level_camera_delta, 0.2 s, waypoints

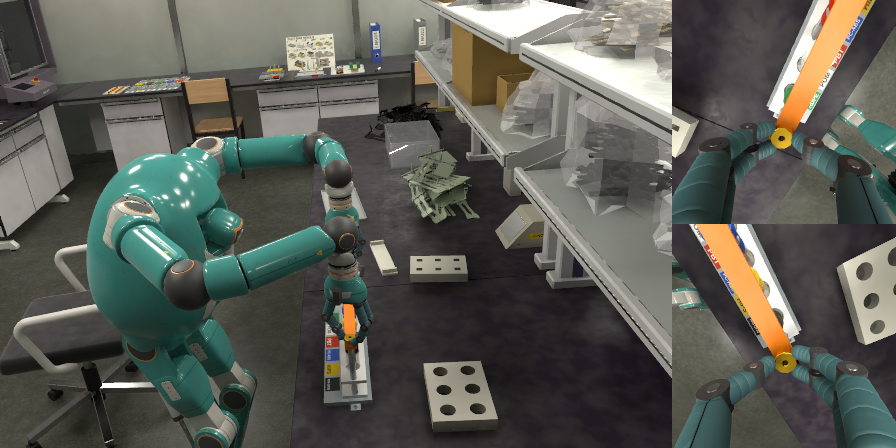R -33 729 1028, 0 100 0, 92 0 -40, 16, tips 0 -17 145, 12 16 147, -12 16 146. L -36 729 1380, 0 100 1, -92 0 -39, 15, tips 0 16 145, 12 -17 147, -12 -15 146. Base. Camera 1702, -3 42 91, 100 8 0

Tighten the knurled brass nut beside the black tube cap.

R501500500500554500485t500507498i500495498m500495498 L500501501500552500485t500491497i500508498m500505498 B500500500
